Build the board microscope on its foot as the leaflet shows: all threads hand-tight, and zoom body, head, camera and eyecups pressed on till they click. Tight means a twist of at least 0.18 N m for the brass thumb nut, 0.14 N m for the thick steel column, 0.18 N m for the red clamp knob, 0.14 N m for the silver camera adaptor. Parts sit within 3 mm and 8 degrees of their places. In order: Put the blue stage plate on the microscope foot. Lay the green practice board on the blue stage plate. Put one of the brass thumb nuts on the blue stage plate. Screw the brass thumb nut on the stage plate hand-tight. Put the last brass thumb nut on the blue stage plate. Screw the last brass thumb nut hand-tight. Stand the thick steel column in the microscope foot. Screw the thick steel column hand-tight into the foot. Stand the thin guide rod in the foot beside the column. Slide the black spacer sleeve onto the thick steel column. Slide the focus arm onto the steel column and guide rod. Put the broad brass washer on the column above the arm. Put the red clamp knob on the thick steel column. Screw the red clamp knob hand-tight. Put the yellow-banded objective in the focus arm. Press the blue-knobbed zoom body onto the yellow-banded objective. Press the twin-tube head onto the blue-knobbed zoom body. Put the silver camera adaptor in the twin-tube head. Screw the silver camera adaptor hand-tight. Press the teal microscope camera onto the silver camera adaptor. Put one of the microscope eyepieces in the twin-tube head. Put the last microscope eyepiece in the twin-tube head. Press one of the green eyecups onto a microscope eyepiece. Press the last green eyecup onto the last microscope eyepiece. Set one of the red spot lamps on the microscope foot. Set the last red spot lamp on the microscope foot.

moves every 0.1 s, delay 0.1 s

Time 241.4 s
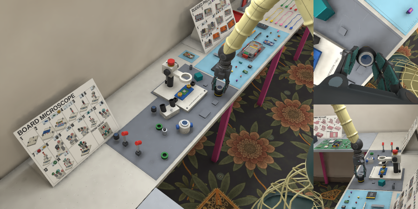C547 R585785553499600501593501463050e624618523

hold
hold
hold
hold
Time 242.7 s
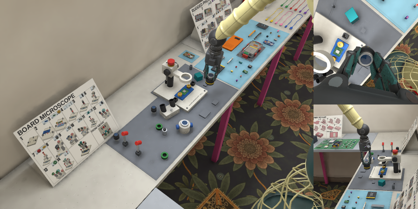C547 R566758553500600501592500461038e629607508

R456464499500501501500
R455474499e488505493
R459484499e485510497
R466493500500501500500e484511498
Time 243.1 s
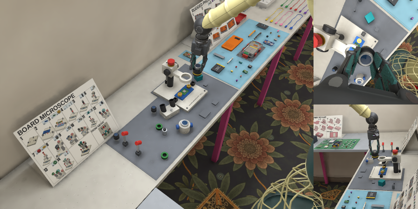C547 R547744552500600501592501460038e624609504

R474499499
R484506499
R493510499
R498509500
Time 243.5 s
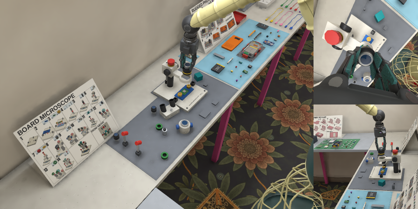C547 R537745552500600501591500459038e618614504

R500505500
hold
hold
hold
